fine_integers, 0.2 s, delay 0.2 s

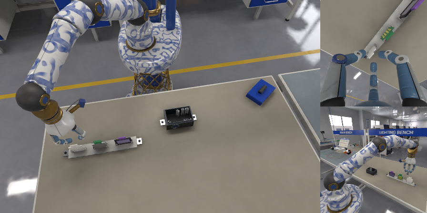R 639 -159 990, 0 1 -100, 92 38 0, 32, tips 0 -29 147, 19 11 147, -18 11 147. Base. Camera 898 199 1663, -51 -7 -86, -8 100 -4
63925,-15861,99048,-17401,-26036,-174,3193,0,-2907,14667,1874,1058,14684,-1848,1060,14684,0,0,0

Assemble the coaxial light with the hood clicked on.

66124,-18194,96828,-19371,-24781,-166,1253,0,-2009,14631,1604,989,14639,-1575,971,14641,3,1,1
